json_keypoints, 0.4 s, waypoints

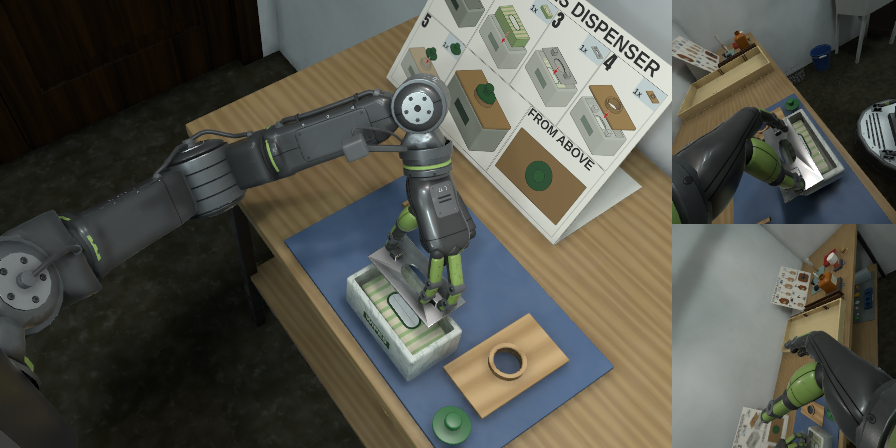R 456 1 1228, 55 83 -4, 78 -53 -34, 96, tips 15 -12 123, 21 106 124, 4 106 125, -13 107 122, -28 104 102. L 460 395 891, -20 -16 -97, -55 83 -2, 83, tips 15 3 125, 23 -87 127, 6 -105 125, -10 -42 56, -22 -42 51. Base. Camera 391 -97 1741, -4 55 -83, 100 6 0
{"right": {"points": [389.8, -98.6, 1232.9, 411.0, 32.2, 1247.8, 501.2, -29.4, 1208.8], "thumb": [14.9, -12.1, 123.1], "index": [21.1, 105.7, 124.2], "middle": [3.9, 106.3, 125.3], "ring": [-12.6, 106.7, 121.6], "little": [-28.1, 104.4, 102.2]}, "left": {"points": [483.7, 413.6, 1007.1, 431.3, 437.9, 890.0, 488.3, 351.9, 892.0], "thumb": [15.4, 2.6, 125.2], "index": [23.0, -86.5, 126.9], "middle": [5.7, -104.8, 125.2], "ring": [-9.6, -41.8, 56.5], "little": [-21.7, -41.5, 50.8]}, "base": [0.0, 0.0, 0.000]}

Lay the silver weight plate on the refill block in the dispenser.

{"right": {"points": [389.6, -98.4, 1232.9, 410.8, 32.3, 1247.8, 500.9, -29.3, 1208.8], "thumb": [14.9, -12.0, 123.1]}, "left": {"points": [475.9, 391.3, 997.2, 423.0, 407.3, 881.9, 470.0, 332.4, 883.8], "thumb": [14.8, -15.0, 126.6], "index": [23.0, -85.5, 126.9], "middle": [6.0, -87.4, 125.4], "ring": [-10.6, -42.7, 55.6], "little": [-21.4, -41.6, 50.6]}}
